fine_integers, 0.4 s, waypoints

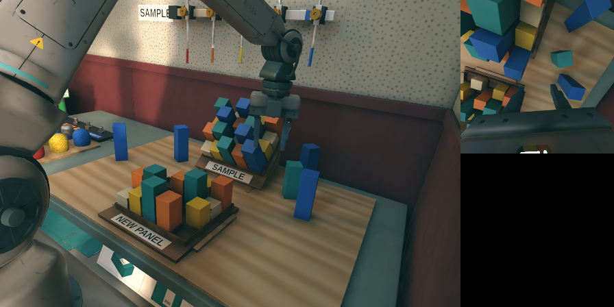R 610 -55 175, 0 0 -100, 43 -90 0, 54. Base. Camera 10 -317 408, 79 49 -38, 55 -83 7
61044,-5534,17501,30625,6890,-45,5400,0,0,0

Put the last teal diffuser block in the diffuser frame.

67987,-9784,14543,30054,8955,74,5400,8,1,3
